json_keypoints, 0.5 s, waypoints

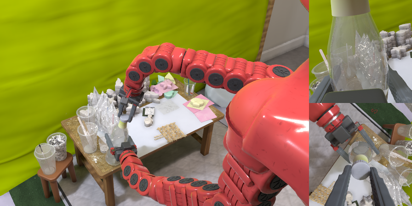R 689 138 277, 22 12 -97, 83 51 25, 32. L 747 149 139, 97 -23 -7, -24 -96 -17, 72. Camera -159 628 1099, 64 -47 -61, -58 -82 2
{"right": {"points": [663.0, 124.1, 393.1, 667.6, 124.7, 270.3, 710.9, 151.3, 283.3]}, "left": {"points": [630.9, 176.2, 148.4, 736.6, 105.1, 131.7, 758.3, 193.2, 147.2]}}

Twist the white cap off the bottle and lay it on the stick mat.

{"right": {"points": [663.3, 123.5, 393.7, 691.1, 127.5, 276.6, 686.0, 146.8, 277.8]}, "left": {"points": [632.2, 176.2, 150.8, 739.1, 109.9, 134.5, 758.4, 188.3, 148.4]}}
